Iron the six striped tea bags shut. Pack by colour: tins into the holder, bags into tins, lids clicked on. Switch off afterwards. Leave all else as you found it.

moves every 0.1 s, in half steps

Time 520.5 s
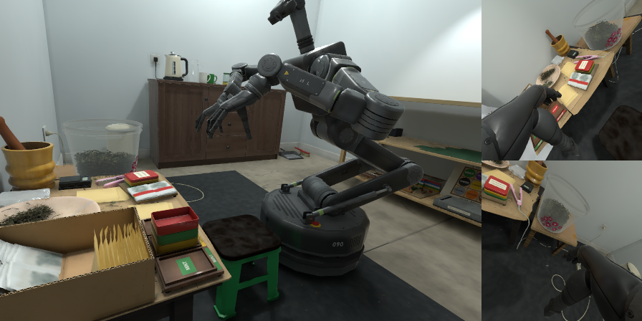C517 R466562569500600500401500484096t515488623i521606624m504606625r487607622l472604602e498488648 L496543443500600500599500516096t515512623i521394624m504394625r487393622l472396602e587518412

R502502501 L502500501
hold
R504504497496502498500
R511506492490504492500
R518510485484508487500
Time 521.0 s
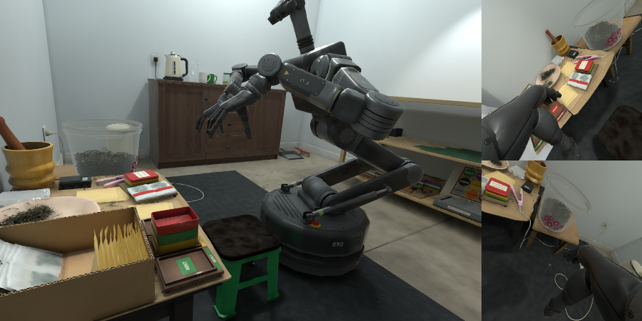C517 R467563568504600496401503486096t515488623i521606624m504606625r487607622l472604602e499489648 L496543443500600500599500516096t515512623i521394624m504394625r487393622l472396602e587518412

R525512480479512479500
R531514473473516474500
R534512466466520470500
R538508459462524465500
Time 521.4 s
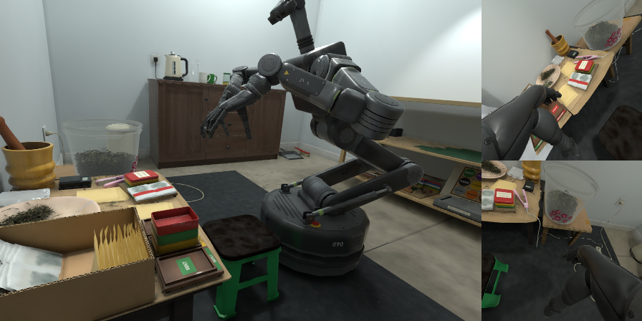C517 R474565562520595477402519495096t515488623i521606624m504606625r487607622l472604602e500492649 L496543443500600500599500516096t515512623i521394624m504394625r487393622l472396602e587518412

R540500456456528460500e510516510
R540492451452534455500e512516511
R536482447447540448500
R528470445443546441500
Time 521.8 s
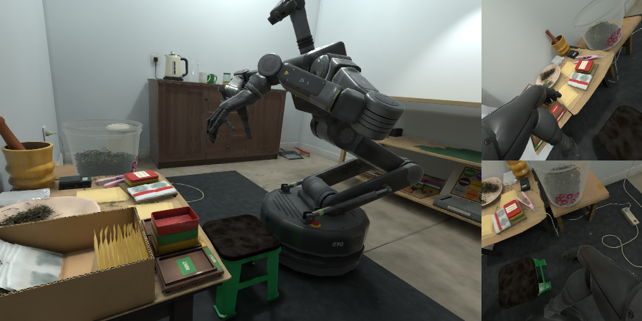C517 R483561548539565435417556507096t515488623i521606624m504606625r487607622l472604602e502496652 L496543443500600500599500516096t515512623i521394624m504394625r487393622l472396602e587518412

R517460448441552438500
R504446452438558434500
R485436462435562428500
R464430474434566425500
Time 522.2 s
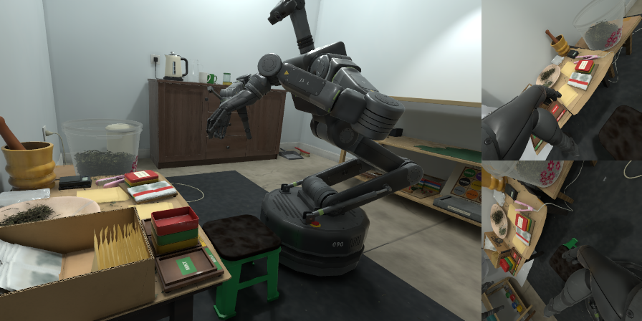C517 R482547537522510403460591500096t515488623i521606624m504606625r487607622l472604602e507502655 L496543443500600500599500516096t515512623i521394624m504394625r487393622l472396602e587518412

R444426490432568421500
R431422505432568421500
R422422521433566422500
R418424533433562422500
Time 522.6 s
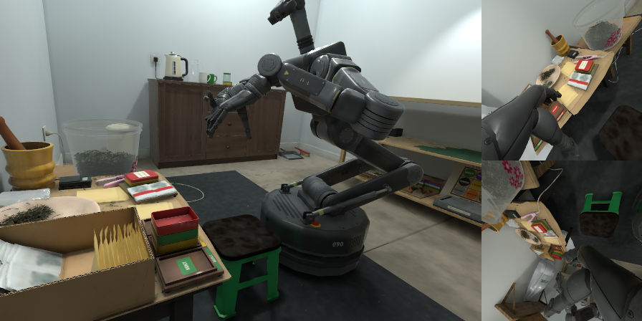C517 R464528539465466413508592461096t515488623i521606624m504606625r487607622l472604602e512506659 L496543443500600500599500516096t515512623i521394624m504394625r487393622l472396602e587518412

R418428541432558424500
R421434548431554426500
R424440554430552427500e510500508
R431456563432550428500e511500509
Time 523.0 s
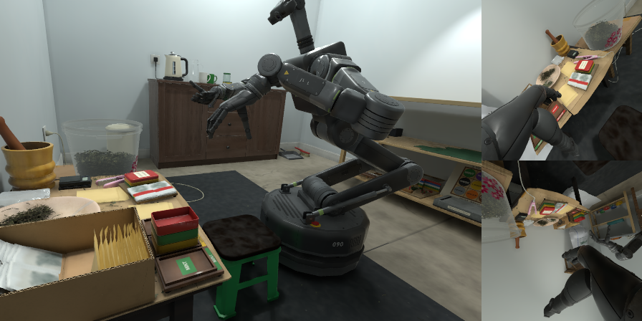C517 R445515551417467455525550417096t515488623i521606624m504606625r487607622l472604602e514506661 L496543443500600500599500516096t515512623i521394624m504394625r487393622l472396602e587518412

R436470570432548428500e511498509
R444484572432546428500e510498508
R454498571434546429500e510498508
R466508570436546430500e508498507
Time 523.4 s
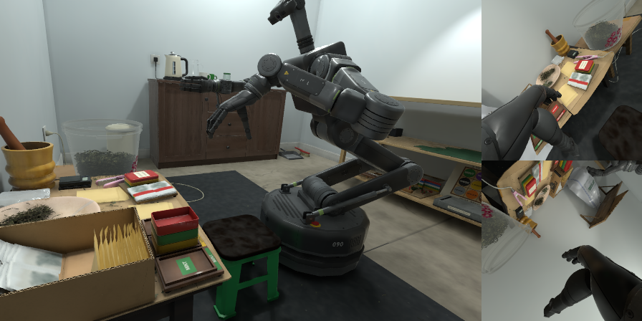C517 R432514568400507496504495400096t515488623i521606624m504606625r487607622l472604602e516505662 L496543443500600500599500516096t515512623i521394624m504394625r487393622l472396602e587518412

R478516565438544434500
R489528558441542438500
R498528554444540440500
R507532545449538442500
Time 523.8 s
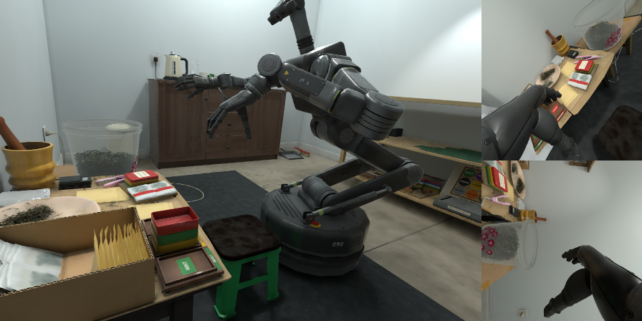C517 R430521581416554511464462415096t515488623i521606624m504606625r487607622l472604602e518504664 L496543443500600500599500516096t515512623i521394624m504394625r487393622l472396602e587519412

R515532540453538444500
R522536535456538446500
R527534531461538451500
R531534526466538454500
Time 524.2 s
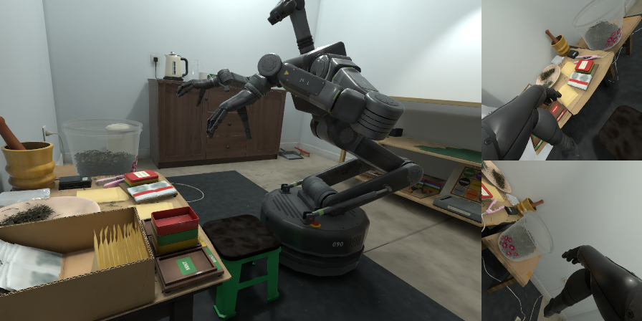C517 R436529588447584509428461443096t515488623i521606624m504606625r487607622l472604602e520503665 L496543443500600500599500516096t515512623i521394624m504394625r487393622l472396602e587519412

R535530524470536454500
R536528522475534459500
R535524519479532463500
R532522516483528468500
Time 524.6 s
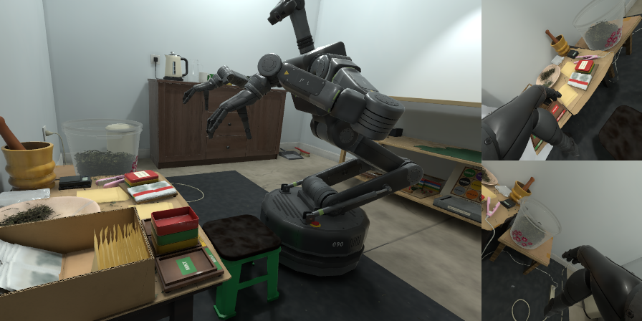C517 R445536592476597502407478470096t515488623i521606624m504606625r487607622l472604602e520503666 L496543443500600500599500516096t515512623i521394624m504394625r487393622l472396602e587519412

R527516513488524473500
R524512511491520479500
R518510508494514485500
R513508505498508492500
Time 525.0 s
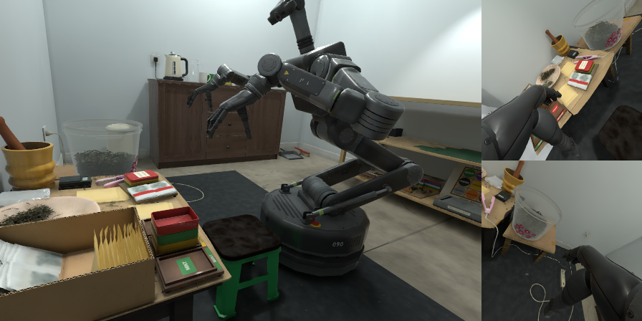C517 R449538594490600499402490483096t515488623i521606624m504606625r487607622l472604602e520502666 L496543443500600500599500516096t515512623i521394624m504394625r487393622l472396602e587519412

R506504501500504496500
hold
R500500500
hold
hold
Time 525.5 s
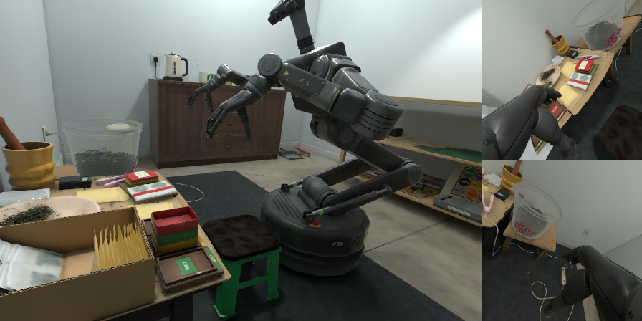C517 R450538594492600499402492484096t515488623i521606624m504606625r487607622l472604602e520503666 L496543443500600500599500516096t515512623i521394624m504394625r487393622l472396602e587519412

L490512497498492504500
L473526494497482510500
L462536495496476511500
L458536493495472513500
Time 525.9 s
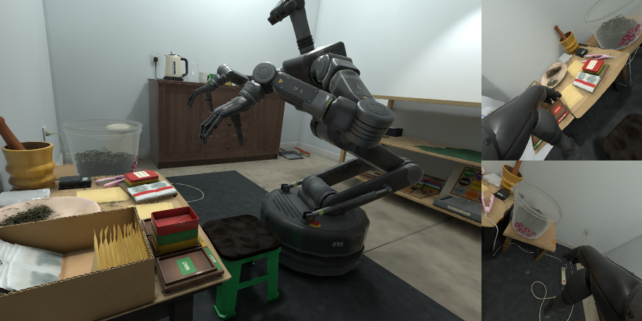C517 R450538594492600499402492484096t515488623i521606624m504606625r487607622l472604602e520503666 L490548441494600497595506529096t515512623i521394624m504394625r487393622l472396602e584524414

L458536493496472516500
L458536493496474516500
L464530494496478511500
L476522498496484507500
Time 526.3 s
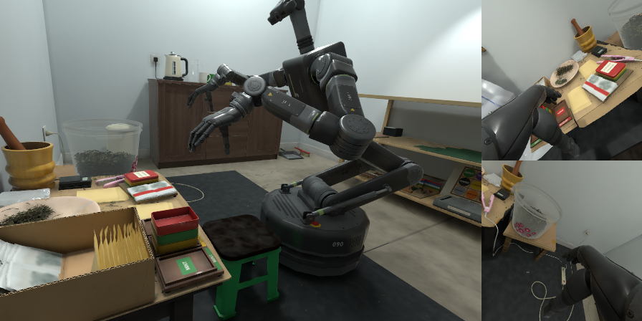C517 R450538594492600499402491484096t515488623i521606624m504606625r487607622l472604602e520503666 L481555440486599493588516545096t515512623i521394624m504394625r487393622l472396602e578534420

L488514498497490505500
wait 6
L502502501
hold
hold
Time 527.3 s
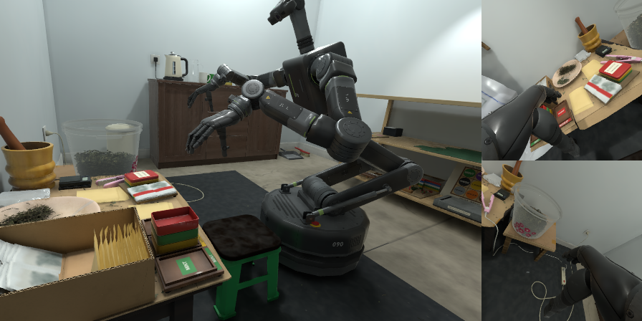C517 R450538594492600499402491484096t515488623i521606624m504606625r487607622l472604602e520503666 L480556440485598491586517548096t515512623i521394624m504394625r487393622l472396602e577537422

L502500501
R502496501 L502496501
Re497514501 Le492508493
Re492526502 Le487518491
R500506500e487530502 L500506500e483524489
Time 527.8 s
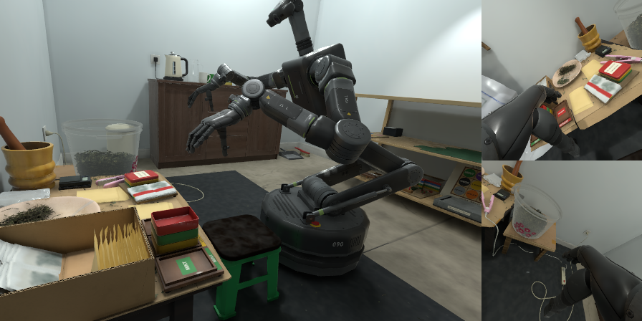C517 R450538594492600499402492484096t515488623i521606624m504606625r487607622l472604602e519505666 L480556440485599492586517548096t515512623i521394624m504394625r487393622l472396602e576539421

R500500500e490522501 L500500500e485520490
L503500499e492510493
hold
hold
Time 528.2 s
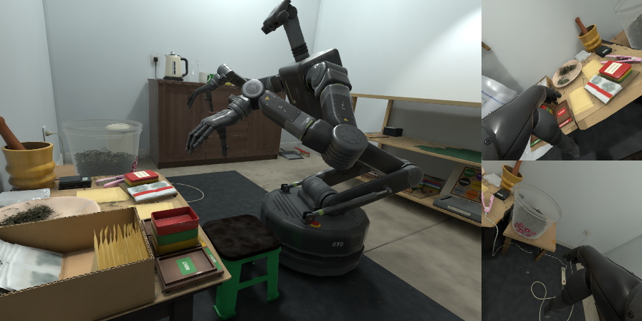C517 R450538594491600499402491484096t515488623i521606624m504606625r487607622l472604602e518508666 L480556439485598491586518548096t515512623i521394624m504394625r487393622l472396602e574541420

hold
hold
hold
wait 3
B500500501
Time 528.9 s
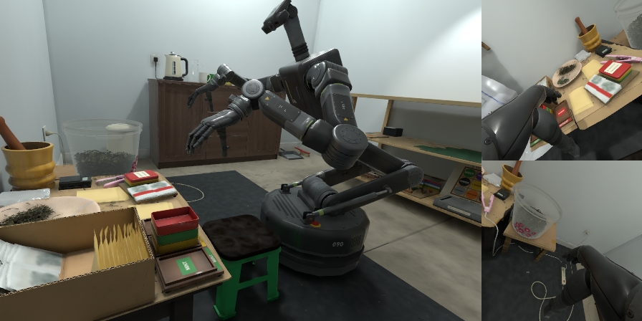C517 R450538594492600499402491484096t515488623i521606624m504606625r487607622l472604602e518508666 L480556440485598491586517548096t515512623i521394624m504394625r487393622l472396602e574541420

B501502507
B502505518
B502509531
B503512543
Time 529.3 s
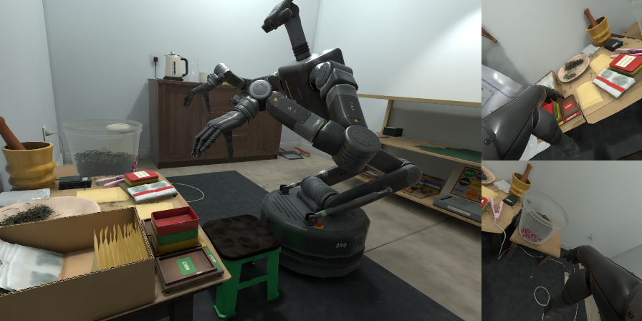C517 R447538581492600498403491478096t515488623i521606624m504606625r487607622l472604602e512508659 L487556429486598490583517554096t515512623i521394624m504394625r487393622l472396602e581541416

B504515553
B505518561
B505520568
B505521573
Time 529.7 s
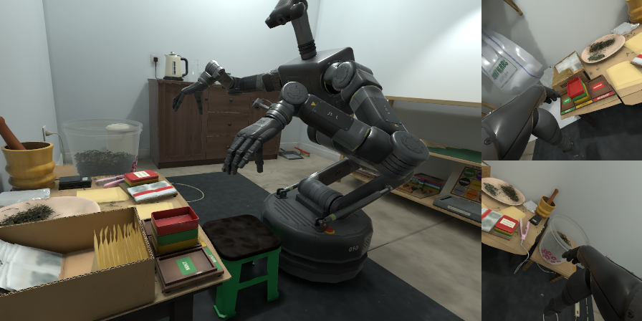C517 R443538542492600497409492459096t515488623i521606624m504606625r487607622l472604602e492508633 L512556400488598488571517568096t515512623i521394624m504394625r487393622l472396602e604541406

B505521576
B505522577
B505521575
B505520571
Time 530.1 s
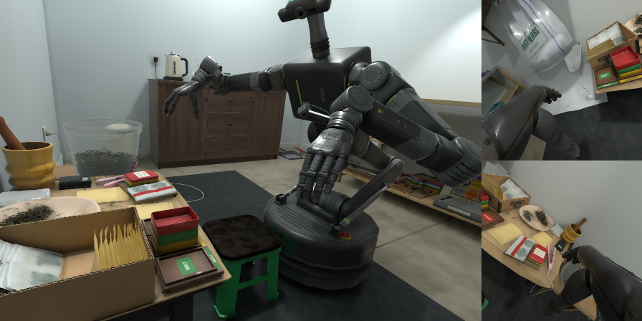C517 R448538495493600495421492440096t515488623i521606624m504606625r487607622l472604602e476508595 L548556373491598485553517583096t515512623i521394624m504394625r487393622l472396602e636541401

B504519565
B504517557
B504514550
B503510539
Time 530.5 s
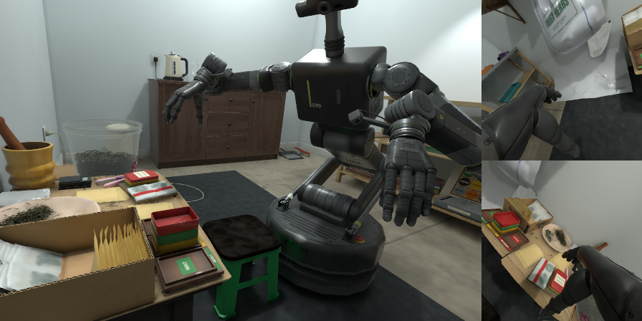C517 R459538463494600494432492427096t515488623i521606624m504606625r487607622l472604602e469508564 L578556359493598484539517591096t515512623i521394624m504394625r487393622l472396602e662541401

B502507526
B501504514
hold
hold
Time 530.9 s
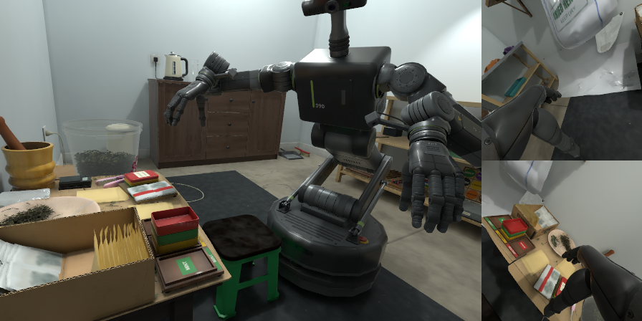C517 R462538456494600494435492425096t515488623i521606624m504606625r487607622l472604602e468508555 L585556357494598484535517592096t515512623i521394624m504394625r487393622l472396602e669541402

hold
hold
hold
hold
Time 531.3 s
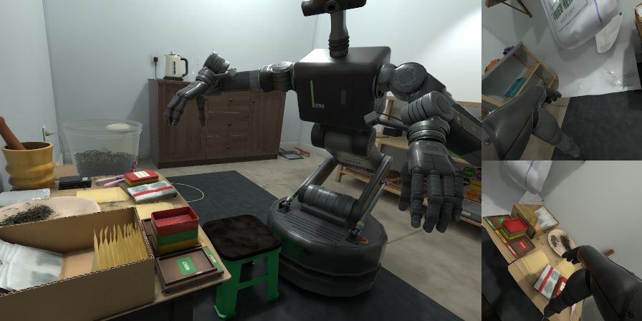C517 R462538456494600494435491425096t515488623i521606624m504606625r487607622l472604602e468508555 L584556357494598484535517592096t515512623i521394624m504394625r487393622l472396602e669541402

hold
hold
hold
hold
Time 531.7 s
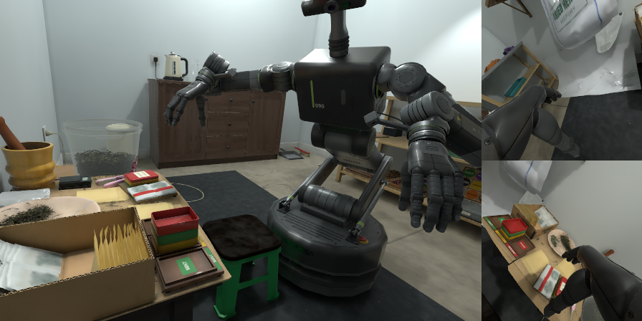C517 R462538456494600494435491425096t515488623i521606624m504606625r487607622l472604602e468508555 L584556357494598484535517592096t515512623i521394624m504394625r487393622l472396602e669541402

hold
hold
hold
hold
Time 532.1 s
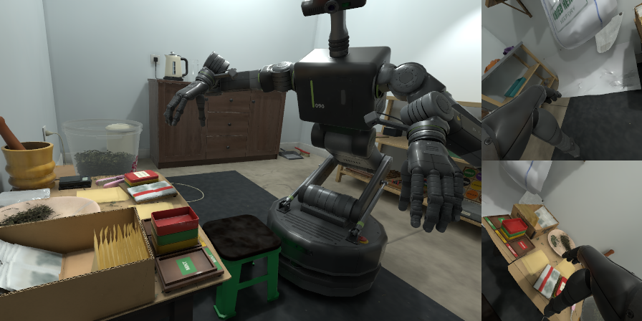C517 R462538457494600494435491425096t515488623i521606624m504606625r487607622l472604602e468508555 L584556357494598484535517592096t515512623i521394624m504394625r487393622l472396602e669541402

hold
hold
hold
hold
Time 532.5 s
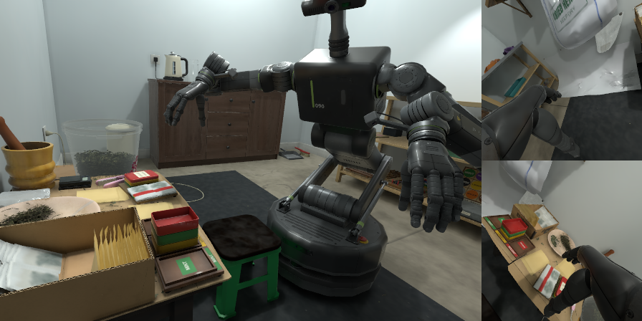C517 R462538456494600494435491425096t515488623i521606624m504606625r487607622l472604602e468508555 L584556357494598484535517592096t515512623i521394624m504394625r487393622l472396602e669541402

hold
hold
hold
hold
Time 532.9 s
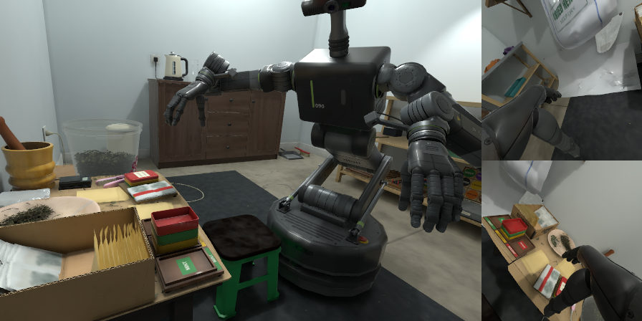C517 R462538456494600494435491425096t515488623i521606624m504606625r487607622l472604602e468508555 L584556357494598484535517592096t515512623i521394624m504394625r487393622l472396602e669541402

hold
hold
hold
hold
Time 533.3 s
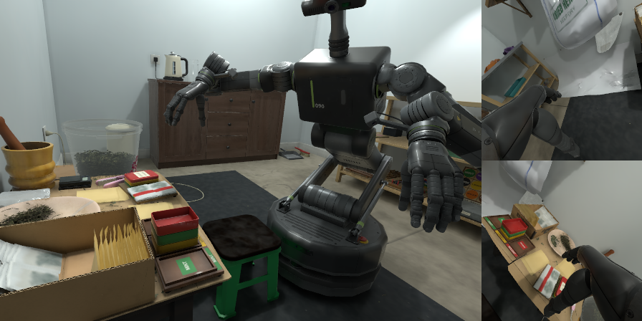C517 R462538456494600494435491425096t515488623i521606624m504606625r487607622l472604602e468508555 L584556357494598484535517592096t515512623i521394624m504394625r487393622l472396602e669541402

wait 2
Ri499500500m500487500r500495501
Ri496500500m500461491r500472499l501485506
Ri495500500m501443468r501440477l505454502
Ri495500500m502453454r502441452l507437478
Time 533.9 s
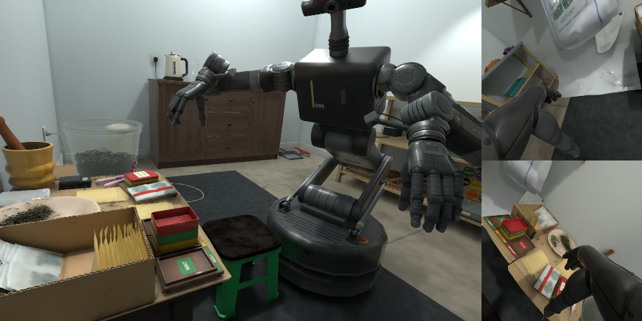C517 R462538456494600494435491425090t515488623i519605624m504579621r487588622l472596606e468508555 L584556357494598484535517592096t515512623i521394624m504394625r487393622l472396602e669541402

Rm502477460r505466447l506452454
Rr502492467l504480458
Rm501499492l501499479
Rl500501493
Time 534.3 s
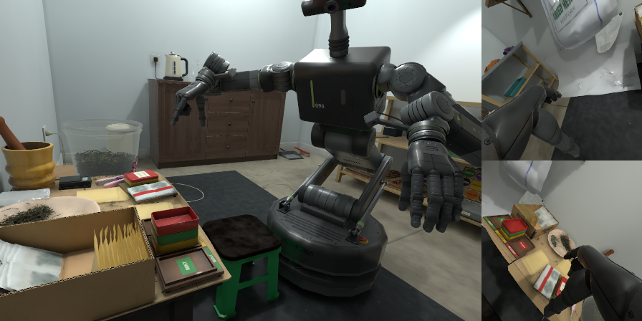C517 R462538456494600494435491425072t515488623i515605624m506544575r490540567l478538563e468508555 L584556357494598484535517592096t515512623i521394624m504394625r487393622l472396602e669541402

Rr500500499l500501497
Rr500500499l501500498
hold
hold
R466524516508500493500t500505502i500489502
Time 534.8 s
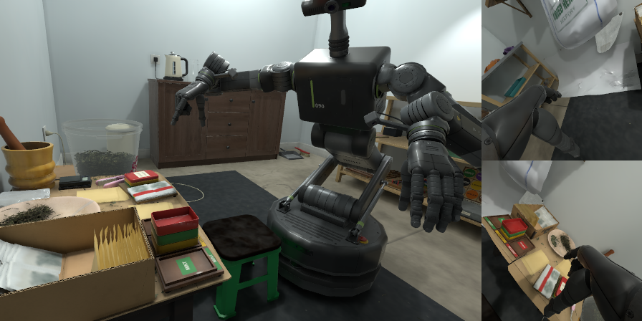C517 R462538456494600494435491425072t515488623i515605624m507543574r490540566l479539560e468508555 L584556357494598484535517592096t515512623i521394624m504394625r487393622l472396602e669541402

R432550529515500485500t500511502i500483502
R416562536517502482500t500511501i500484501
R416560536518502485500t500512500i500489500
R417558534518502485500t500510500i500489500
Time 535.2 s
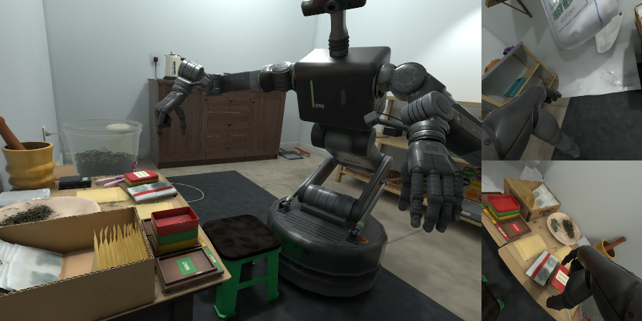C517 R444551464507599508434511426048t515502625i515586625m507543574r490540566l479539560e469509557 L584556357494598484535517592096t515512623i521394624m504394625r487393622l472396602e669541402

R417558534518502485500t500511500i500488500
R417558534518500485500t500511500i500489500
R419560535518500485500t500510500i500495500
R419560535518502485500t500510500i500495500
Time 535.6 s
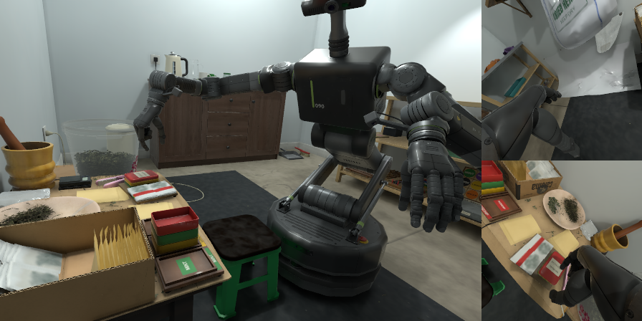C517 R428562471518596520436527428031t515513625i515574626m507543574r490540566l479539560e467513550 L584556357494598484535517592096t515512623i521394624m504394625r487393622l472396602e669541402

R417560534518502485500t500509500e489512437
R424558531516502488500t500502499i501493499r500500499l500501499e489510432
R431554530512500491500t501515496i502481495m500500498r500500497l500500498
R442552527t500502500i499500500m499500500r499500500l500500499
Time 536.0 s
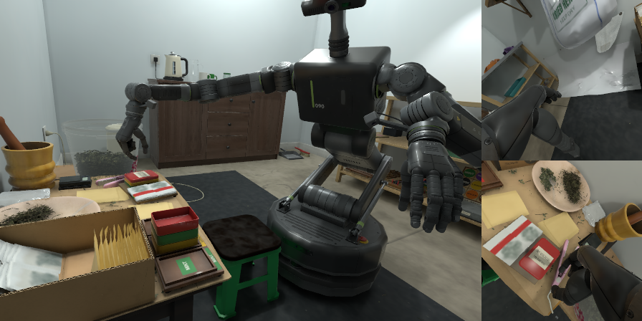C517 R411576478529590531440543433012t516526623i516561623m507543573r490540565l479539559e466516536 L584556357494598484535517592096t515512623i521394624m504394625r487393622l472396602e669541402

R453544522502500501500t501511498i501493498m500500499r500500499l500500499
R466532516t499495501i499510502m500500502r500500502l500500501
R477520508t499496501m500500501r500500501
R488510505
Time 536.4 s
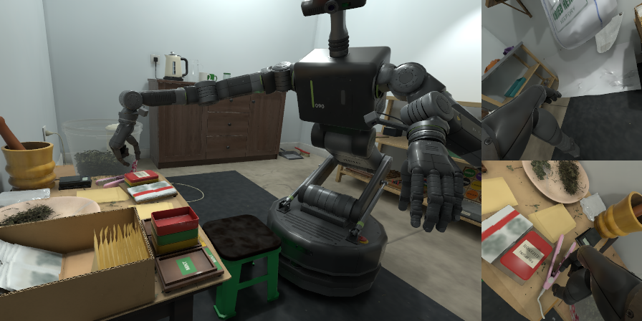C517 R404582481529591531439542433018t515524624i515569625m506543574r490540566l479539560e466517528 L584556357494598484535517592096t515512623i521394624m504394625r487393622l472396602e669541402

Rt500498501
hold
hold
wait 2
R500522500503500499500i500501500
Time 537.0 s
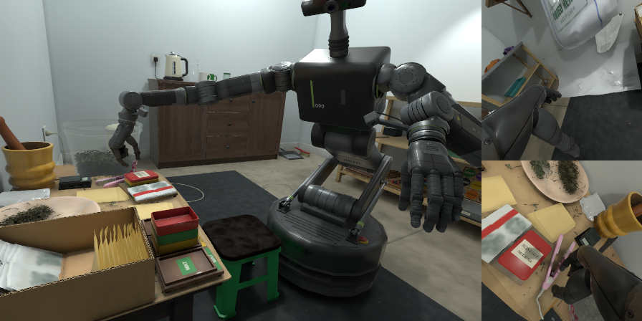C517 R404582481528591531439542433019t515523625i515570625m506543574r490540566l479539560e466517528 L584556357494598484535517592096t515512623i521394624m504394625r487393622l472396602e669541402

R501542498505500496500
R501548498505500496500
R500538500
R500534500503500499500
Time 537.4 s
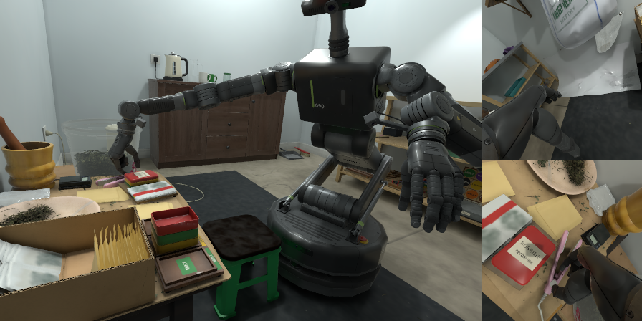C517 R404592481531589534440545434020t515523625i515571625m506543574r490540566l479539560e467520520 L584556357494598484535517592096t515512623i521394624m504394625r487393622l472396602e669541402

R502530501
R499522502499502502500
R494514506495504504500t500501500i500499500
R495510509490504510500t500505499i500498500
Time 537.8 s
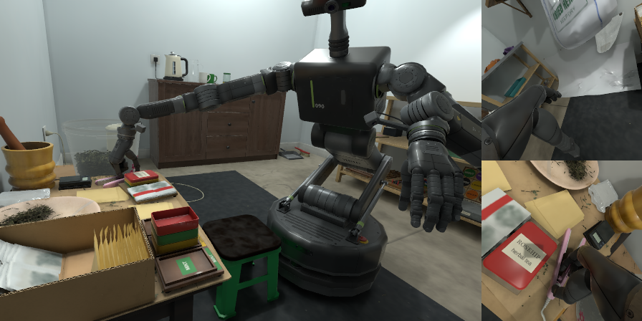C517 R403596481530590531438543434019t515523625i516570625m506543574r490540566l479539560e468521516 L584556357494598484535517592096t515512623i521394624m504394625r487393622l472396602e669541402

R501508507484504516500t500507498i500495499m500500499r500500499l500500499
R501504507484504516500t500505499i500498500
R499508502489504512500t499500500i499502500
R498510499493504508500t499493501i499510501m500500501r500500501l501500501
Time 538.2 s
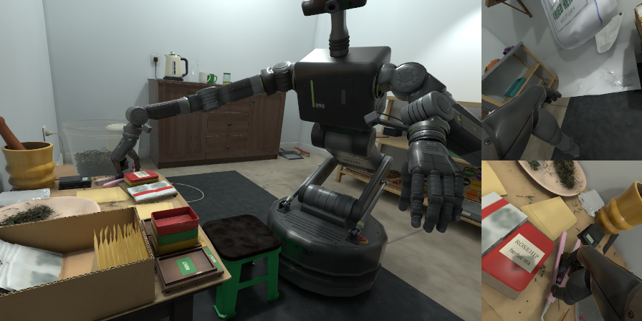C517 R402595481522595523433532433018t516522624i516568625m506543573r490540565l478539559e468524531 L584556357494598484535517592096t515512623i521394624m504394625r487393622l472396602e669541402

R497510501495504504500t499494500i499510501
R496510503495504504500t500494500i500510501
R498510504495504504500t500495500i499510500
Ri499508500
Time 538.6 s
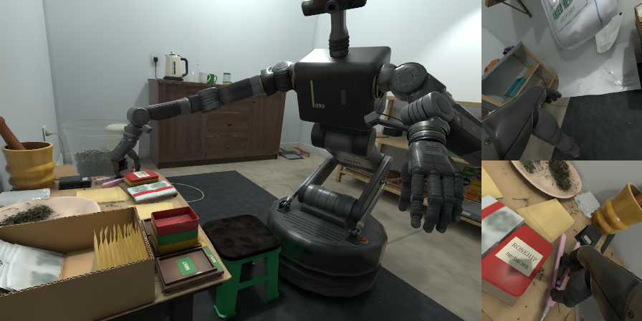C517 R402596480520596519430527434030t515516624i515578625m506543574r490540566l479539560e469525533 L584556357494598484535517592096t515512623i521394624m504394625r487393622l472396602e669541402

R502508505499498502500
R505506503504488497500
R508502502508480493500t500502500i500501500
R506486501506484494500t501511499i501491499m500500498r500500498l500500498
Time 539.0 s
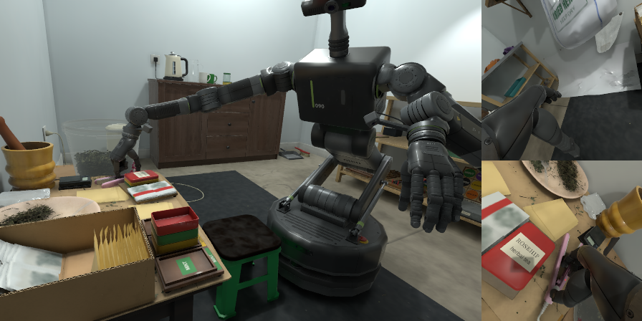C517 R402595481520595524437532429032t515516624i515581625m506543574r490540566l479539560e468524531 L584556357494598484535517592096t515512623i521394624m504394625r487393622l472396602e669541402

R507468499505490496500t501520497i502480497m500500497r500500497l500500497
R509446500t502527493i503472493m500500497r500500497l501500497e492472523
R516440500t499492501i499505501m500500502r500500502l500500501e492470535
R517448502m500500502r500500502e495476534
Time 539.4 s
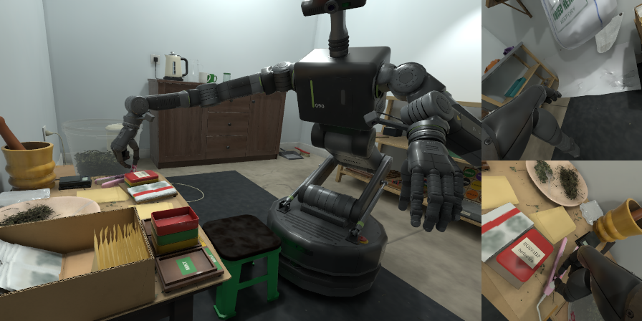C517 R405584481520594526440533427010t516530622i516566624m506543573r490540565l479539558e467520535 L584556357494598484535518592096t515512623i521394624m504394625r487393622l472396602e669541402

R518464501m500500502
R511482501m500500501
hold
hold
hold
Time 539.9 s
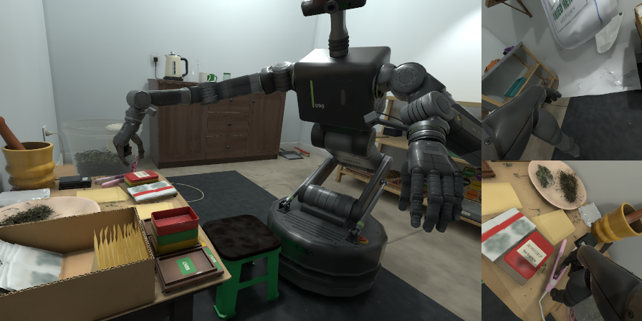C517 R406581481521594526440533427029t515516624i515577625m506543574r490540566l478539559e467518539 L584556357494598484535517592096t515512623i521394624m504394625r487393622l472396602e669541402

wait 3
Li501500500r500508501l500501501
Li502500500m501500500r500538496l502520507
Lm502500500r502563471l505552498
Li502500500r502554450l507563471
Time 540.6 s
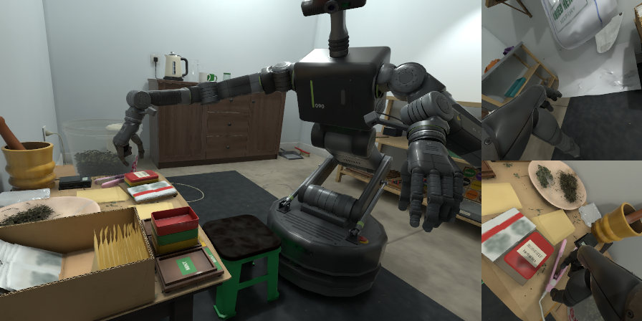C517 R406581481521594526440533427029t515516624i515577625m506543574r490540566l478539559e467518539 L584556357494598484535517592096t515512623i523395624m505394625r487433616l474419609e669541402

Lr502527451l505542452
Lr501505472
Ll500500482
hold
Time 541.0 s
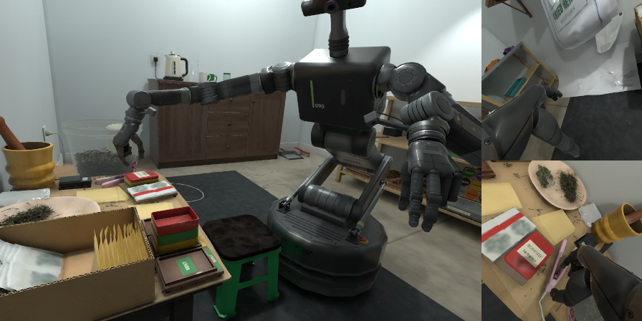C517 R406581481521594526440533427029t515516624i515577625m506543574r490540566l478539559e467518539 L584556357494598484535517592096t515512623i524395624m506394625r490460567l478461562e669541402

Rt500499500i500502500 Lr500500499l501500498
Rt500493501i502509501m499501511
Rt500483501i504519501m498514534
Rt500476499i506521500m499537547
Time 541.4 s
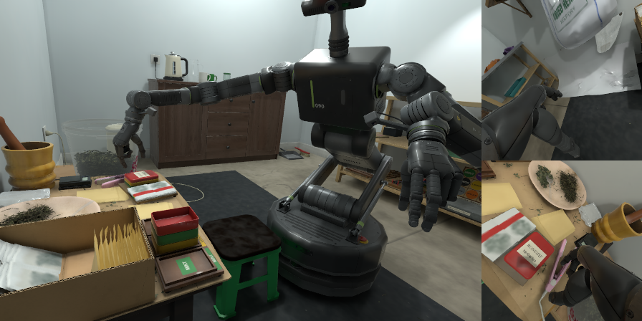C517 R406581481521594526440533427050t515505626i517591627m505548598r490540566l478539559e467518539 L584556357494598484535517592096t515512623i524395624m506394625r490460566l479461560e669541402

Rt501479498i506517499m501558538
Ri505511497m502545517
Rm501527502
Rm500512499
